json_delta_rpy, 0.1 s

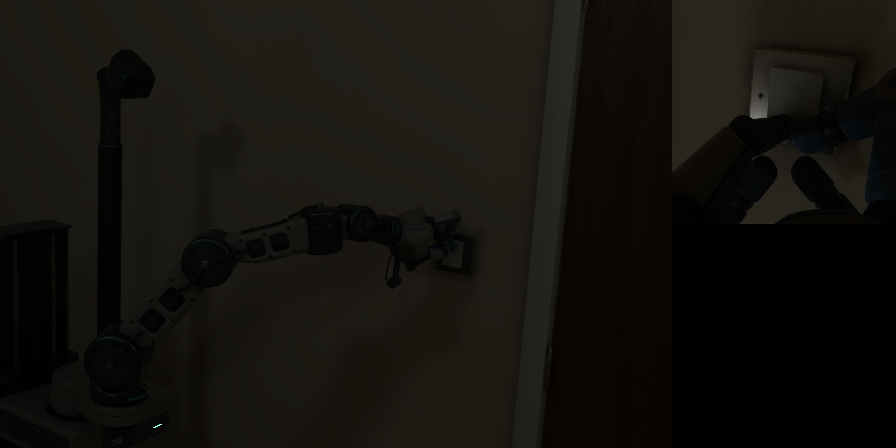R 630 466 1264, 29 92 -24, -71 38 59, 2, tips 0 0 158, 21 0 125, 0 21 125, -21 0 125. Camera 1541 -1212 1663, -57 80 -19, 81 59 5

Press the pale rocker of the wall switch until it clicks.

{"arm": {"position": {"x": -0.2, "y": -5.5, "z": 0.5}, "grip": 0.02}}
